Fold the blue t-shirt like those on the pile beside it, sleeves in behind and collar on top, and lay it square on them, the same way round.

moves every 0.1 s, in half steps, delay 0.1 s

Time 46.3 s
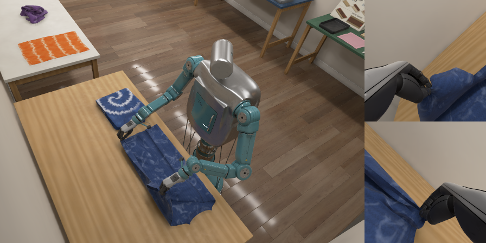C548 R448858526472594480423466446000t514545622i517558625m503555623e526820606 L517834426475595482578531554000t514456622i522445625m505445624e620812454

Re505478496 Le503480507
hold
Re501490497 L500498500e501490504
hold
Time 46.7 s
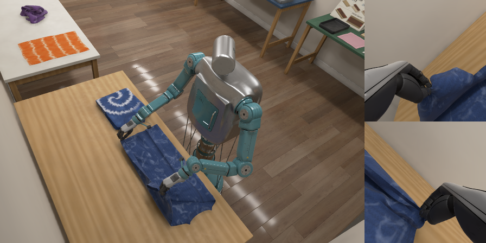C548 R448858526472594481423466446000t514545622i517558625m503555623e526816605 L517835426475595482578531554000t514456622i522445625m505445624e620808455

hold
hold
hold
hold
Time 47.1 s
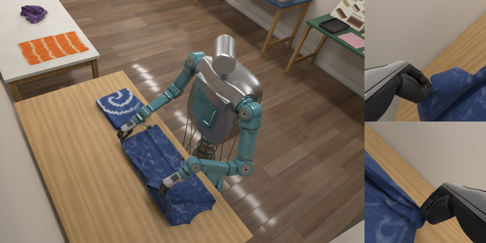C548 R448858526472594481423466446000t514545622i517558625m503555623e527815604 L517835426475595482578531554000t514456622i522445625m505445624e620807456

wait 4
R501500502 L503500503
R506500504497500503500 L520504514498500505500
R509502507494500507500 L538510526495500508500
R514502510493500509500 L547512533493500509500
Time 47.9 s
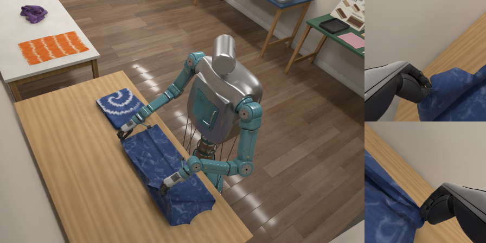C548 R448858527471594480423465446000t514545622i517558625m503555623e527815605 L519835427474595482578532554000t514456622i522445625m505445624e622808457

R512502510494500511500 L546512532493500509500
R510504509494500511500 L544516530495500508500
R511506506493500509500 L541518529495500508500
R511504506493500509500 L538518526493500509500
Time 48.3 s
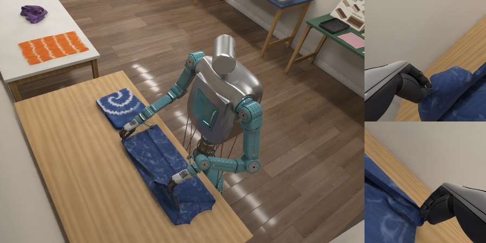C548 R451858529464590475426457448000t514545622i517558625m503555623e533817607 L528838434467592477575540553000t514456622i522445625m505445624e635810464

R509504507493500509500 L535518525493500509500
R509506507495500508500 L533520524494500511500
R508506505495500508500 L530522523495500508500
R508506505495500508500 L527524520495500508500
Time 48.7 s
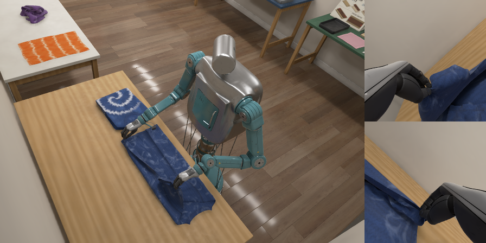C548 R452859530459586471429449450000t514545622i517558625m503555623e539818607 L536841439461588473572548550000t514456622i522445625m505445624e645811474

R508506505495500508500 L524524517494500507500
R508506505496500506500 L524524517496500506500
R507506506496500506500 L523526515496500506500
R506506504496500506500 L522528513494500507500
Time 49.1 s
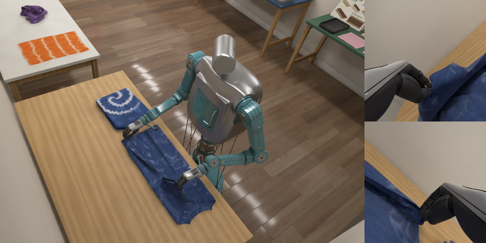C548 R454860531454583468432444452000t514545622i517558625m503555623e544819606 L541846443456585470569553549000t514456622i522445625m505445624e650812484

R507510506496500506500 L520530514494500507500
R507508506494502507500 L518532514497500508500
R506508504495502508500 L518532513497500508500
R505508502497500508500 L517534511496498506500
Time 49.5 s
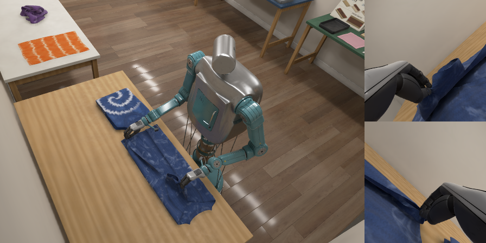C548 R455862532450579465435439455000t514545622i517558625m503555623e548819604 L545852446452581467567558546000t514456622i522445625m505445624e651813497

R506510504496500506500 L514534510496498506500
R504510505496500506500 L512536510496500506500
R503510503496500506500 L509534507496500506500
R503506501 L504522505497500503500
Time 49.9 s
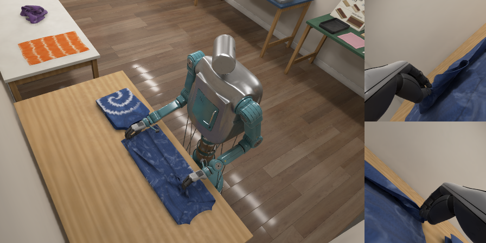C548 R456864533446576462438435457000t514545622i517558625m503555623e551820601 L548860448448578464564563545000t514456622i522445625m505445624e645813512

L501508502
hold
hold
hold
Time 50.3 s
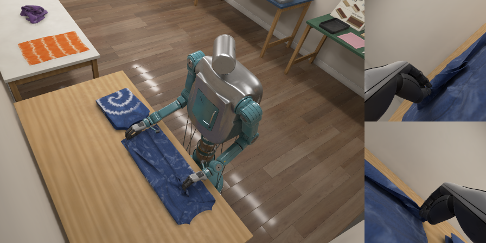C548 R457864533445574462439433457000t514545622i517558625m503555623e552820600 L549862448447577463563564544000t514456622i522445625m505445624e641814516

R500500500
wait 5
R506500504
R512500508
R512500508
R509498507t505526487 Lt505474487
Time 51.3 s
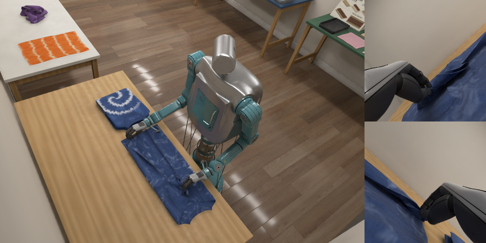C548 R458864533446575462439433457000t514545622i517558625m503555623e553820601 L549862448447577463563564544000t514456622i522445625m505445624e642814516

R507500506t504518492i503482493m501495498 Lt504481492i498515494m500507497
R503500503t502502499i503492497m501501500 Lt502497499i499504498m500501499
R503498501t500490502i503500500m501505502 L500498500t501510502i499496500m500496501
R503498501t499489502i501501500 L503498501t501510502i499497500m500497500
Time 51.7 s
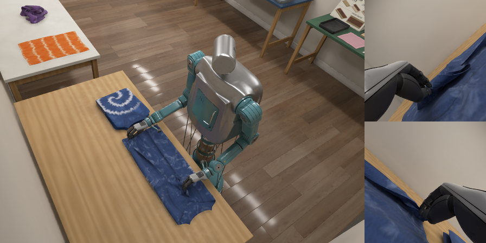C548 R459864535445575462439433457000t516544622i520558625m504555624e554819602 L549862448447577463563564544000t514456622i522445625m504444625e642814516

R503498501t499486502i501506500m500507501 L503498501t501515502i499492501m500493501
Rt500493501i500504500m500503500 L503498501t500507501i500496501m500497501
R501496502t500494500i500506500m500505500 L501496502t500507500i500494500m500494500e509498495
Rt500499500i500503500m500502500 L503496501t500501500i500498500m500498500
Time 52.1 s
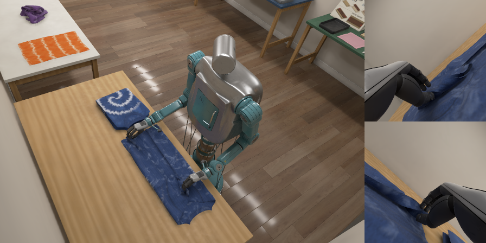C548 R460864535445574462439433457016t515531624i521562625m504562625e555819603 L549862449447577463563564544016t515469624i521438626m504438625e642813516

R503496501t500495500i500506500m500506500 L503496503t500505500i500494500m500494500
R503496501t500498500i500503500m500503500 L503496503t500502500i500498500m500498500
R503496501t500494500i500506500m500506500 L503496503t500506500i500494500m500494500
R503494503t500497500i500502500m500502500 L505494502t500502500i500498500m500498500
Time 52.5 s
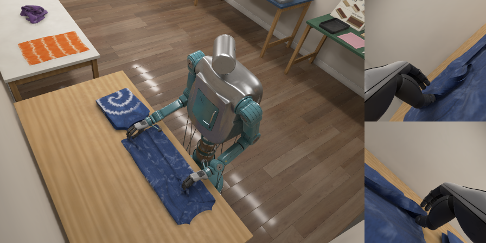C548 R460863535445574462439433457025t515527624i521567625m504567625e555819603 L550861449447577463563564544025t515473624i521433625m504433625e644813516

R506492504502500495500t500494500i500505500m500505500 L508492503503500497500t500506500i500494500m500494500
R508490505507500491500t500497500i500502500m500502500 L511490506505500492500t500502500i500498500m500498500
R512488508510500488500t500495500i500505500m500505500 L514488510506500489500t500506500i500495500m500495500
R515484511510500486500t500498500i500502500m500502500 L517486511507500491500t500502500i500498500m500498500
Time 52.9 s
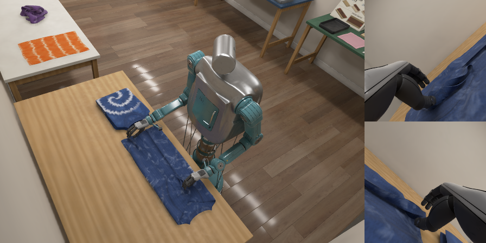C548 R461861536448577463437436456035t515522624i521572625m504572625e556819607 L551859450450579465565562545034t515478624i521428625m504428625e648812514

R518482513508500486500t500495500i500505500m500505500 L515482511507500491500t500505500i500495500m500495500
R517480511508500488500 L515480511508500488500
R514478510511500485500 L512478510510500486500
R511472506514500480500 L509476507513500482500
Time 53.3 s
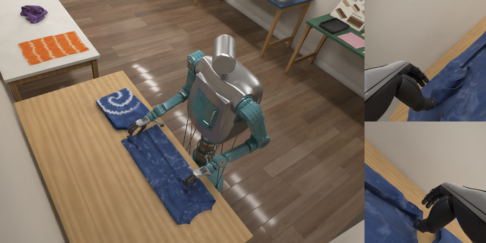C548 R465858539456584469431446452044t515517624i521577625m504577625e554817615 L555856453456584469569554549044t515482624i521424625m504424625e657809506

R509466507515500477500e449486539 L505472507514500482500
R509462507516500479500 L505466507514500482500
R509460507516500479500 L504462509514500480500
R508456505515500477500 L504460509514502480500
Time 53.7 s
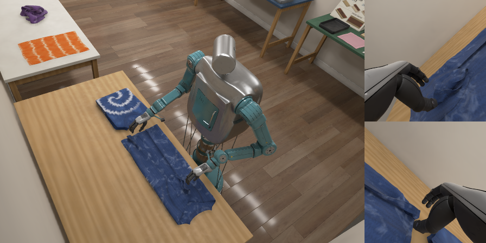C548 R468852541469593478424462447046t515516624i521578625m504578625e545815622 L557850454467592478575540553045t515483624i521423625m504423625e662806492

R508450505515498477500 L500458506514500480500
R507450506514498480500 L500458506513500482500
R504470505510500488500 L500472504508500488500
R503490501
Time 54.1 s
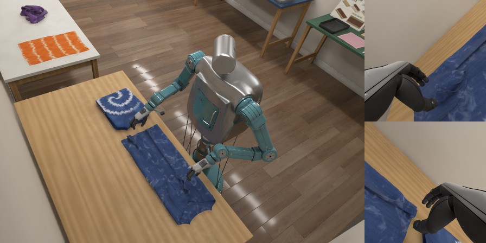C548 R470842542484598488420480444046t514516624i521578625m504578625e535813623 L558842457481597487579523556046t515483624i521423625m504423625e660806481

hold
R500500500
hold
R482506487499500498500 L488504490501500497500
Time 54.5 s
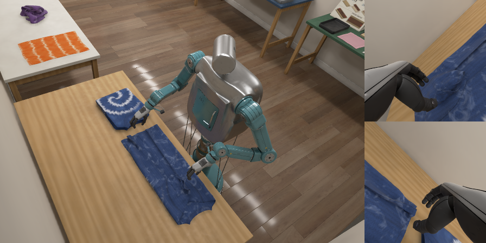C548 R471840542486598490419483443046t514516624i521578625m504578625e534813622 L558840457483598488580521556046t515483624i521423625m504423625e659806479

R451514467502500495500 L463512471504500494500
R429520450505500492500 L445518457505500492500
R426524447505500492500 L442520454507500491500
R433524453506500493500 L448520458507500491500
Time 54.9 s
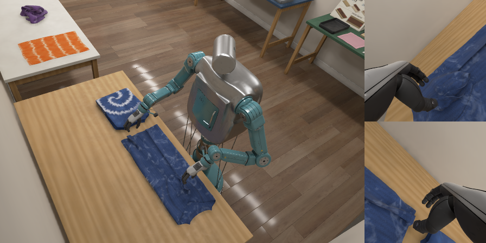C548 R460844535490599493419488443046t514516624i521578625m504578625e526813614 L550843451487599491581515557046t515483624i521423625m504423625e650809475

R441524458504500494500 L453522462505500492500e441506463
R447524462504500494500 L459524466505500492500
R454526468505500492500 L465524470507500491500
R462526474505500492500 L470524477507500491500
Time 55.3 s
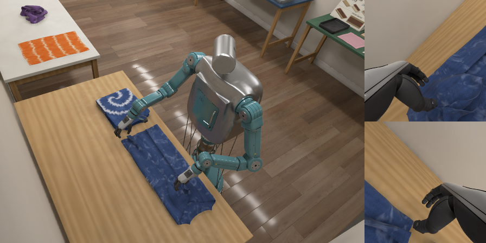C548 R448849527495600497418494443046t514516624i521578625m504578625e516810601 L541848443494600496582507557046t515483624i521423625m504423625e637811467

R471528479504500494500 L478526483505500492500
R480530486503500497500 L484528487504500494500
R486532490 L490532491
R491534493500500500500 L493536494
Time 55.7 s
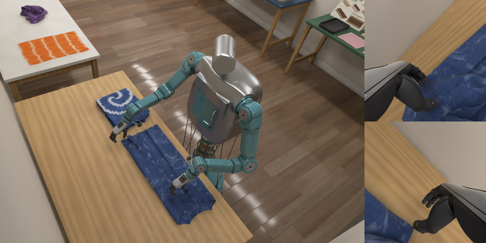C548 R443855523500600500418500443046t514516624i521578625m504578625e510807592 L536854440500600500582500558046t515483624i521423625m504423625e629811464

R493538494 L494538496
R494534496 L494534496
R495526498 L497528497
R501516502 L503518501
